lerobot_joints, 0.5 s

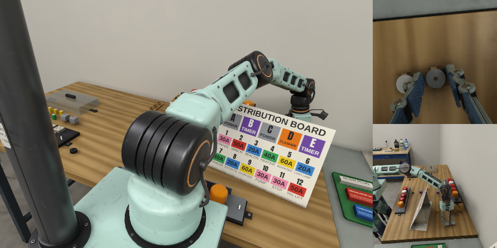R joints 8 79 -42 41 33 62 49, 684 -308 31, 4 -23 -97, -98 -18 0, 38. Torso joints 435. Base. Camera -225 -112 558, 82 28 -49, 36 -93 8
{"j1.pos": 7.6, "j2.pos": 78.6, "j3.pos": -41.5, "j4.pos": 40.8, "j5.pos": 32.6, "j6.pos": 61.5, "j7.pos": 48.9, "grip.pos": 28, "t1.pos": 435.2, "forward.pos": 0.0, "left.pos": 0.0, "turn_left.pos": 0.0}

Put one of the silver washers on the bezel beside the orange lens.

{"j1.pos": 7.6, "j2.pos": 78.6, "j3.pos": -41.5, "j4.pos": 40.8, "j5.pos": 32.6, "j6.pos": 61.6, "j7.pos": 48.9, "grip.pos": 19, "t1.pos": 435.2, "forward.pos": 0.0, "left.pos": 0.1, "turn_left.pos": 0.0}
